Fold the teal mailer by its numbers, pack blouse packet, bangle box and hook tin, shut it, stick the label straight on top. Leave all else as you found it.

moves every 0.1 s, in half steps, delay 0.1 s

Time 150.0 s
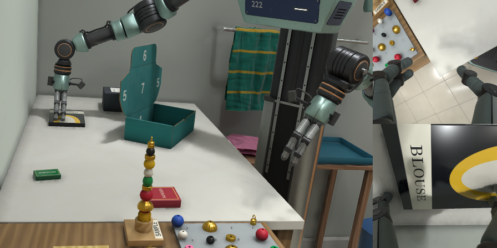C515 R396610657494600495530497405126t500418641i512597632m488595633e469516669 L569577505462592491537524590077t500548646i512454646m488454646e646545563

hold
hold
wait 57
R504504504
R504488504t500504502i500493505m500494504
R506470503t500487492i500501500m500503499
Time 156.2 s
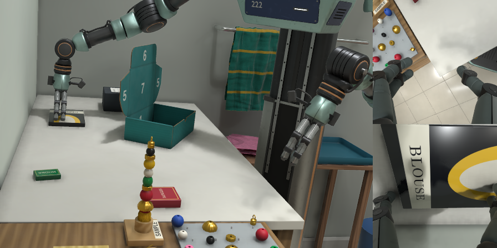C515 R396609657494600496530498405126t500425644i512595633m488592635e469516670 L569577505462592491537524590077t500548646i512454646m488454646e646545563

R513454499501502501500t500473482i500508494m500510493
R528450489501506501500t500476483i500509494m500511493
R542460480500506500500
R541472479499506499500
R531482483
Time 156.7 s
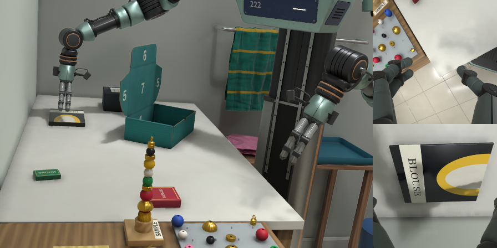C515 R402600654493600497527499404126t500399627i512602629m488603629e471506683 L569577505462592491537524590077t500548646i512454646m488454646e646545563

R518492490
R506496497500502500500
hold
R503496500
hold
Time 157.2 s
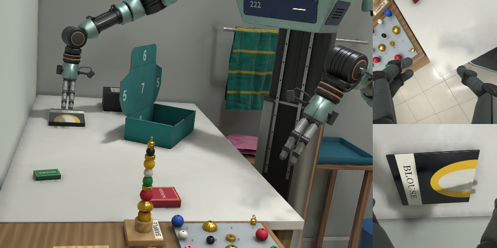C515 R404598653494600497525498403126t500398626i512602629m488603629e470502686 L568577505462592491537524590077t500548646i512454646m488454646e646545563

R504500501
R503514503
R503530503
R504546501
R504554501
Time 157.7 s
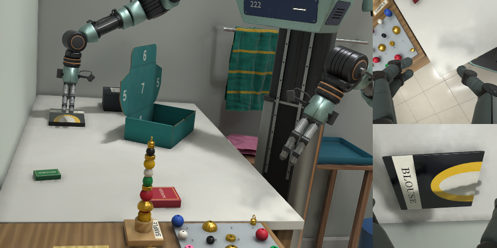C515 R405603653494600497525498403126t500398626i512602629m488603629e472506685 L569577505462592491537524590077t500548646i512454646m488454646e646545563

R503546500
R503530500
R503514500
hold
hold
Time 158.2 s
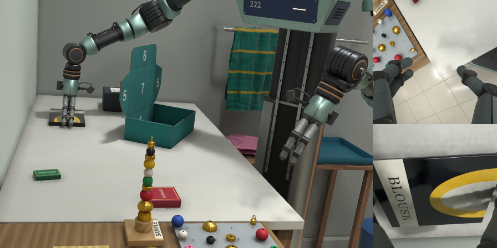C515 R405612653494600497525498403126t500398626i512602629m488603629e474516679 L569577505462592491537524590077t500548646i512454646m488454646e646545563

hold
Rt500505504i500494503m500494503
hold
Rt500505504i500495503
Rt500505504i500494503m500495503
Rt500504504i500501500m500494503
Rt500504504m500495504
